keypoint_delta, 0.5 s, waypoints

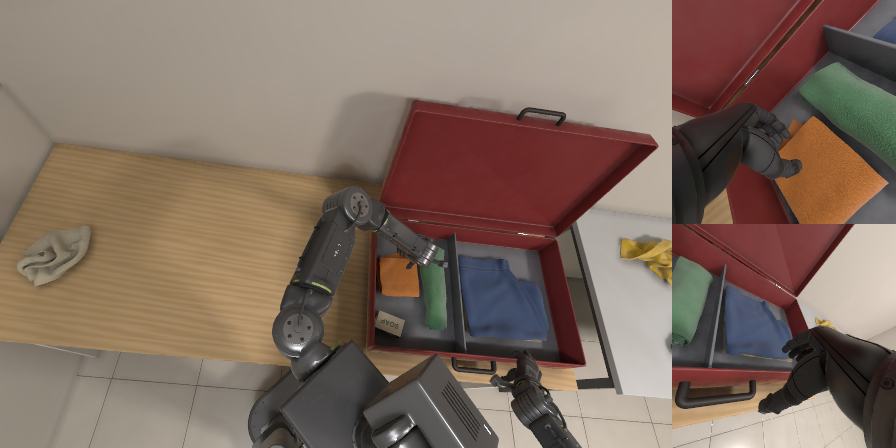R 595 978 81, 7 99 8, 63 -11 77, 71, tips 13 -2 105, 18 81 105, 3 81 105, -11 81 102, -23 82 89. L 374 1083 422, -3 97 -24, -13 -24 -96, 33, tips 13 -16 105, 17 -61 106, 3 -63 105, -11 -63 102, -23 -65 92. Base. Camera 1965, 11 89 45, 99 -12 0

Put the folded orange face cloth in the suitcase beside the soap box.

R500500500503500503497501496t500500500i500500499m500501500r500499500l500500500 L493556554506479467498493454t500499500i500501500m500502500r500502500l500502500 B500500500
